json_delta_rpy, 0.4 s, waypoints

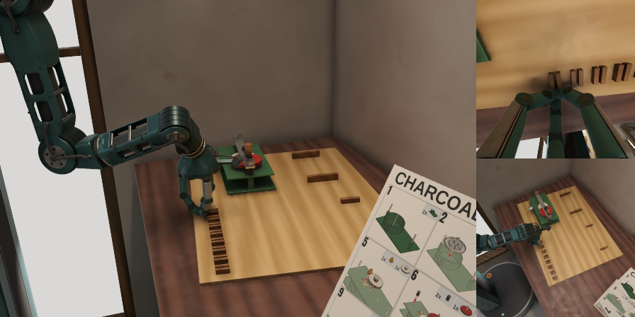R 388 -60 24, -1 0 -100, -70 -71 1, 0, tips 0 -5 151, 5 3 152, -5 3 152. Base. Camera 241 -1107 562, 21 91 -37, 97 -25 -5

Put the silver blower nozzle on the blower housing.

{"arm": {"position": {"x": -0.9, "y": 3.8, "z": -1.9}, "rotation": {"roll": 0.0, "pitch": -0.7, "yaw": 0.1}, "grip": 0.35, "thumb": {"thumb_x": 0.0, "thumb_y": 31.3, "thumb_z": -23.8}, "index": {"index_x": -38.5, "index_y": -21.7, "index_z": -40.5}, "middle": {"middle_x": 39.2, "middle_y": -22.1, "middle_z": -40.2}}}
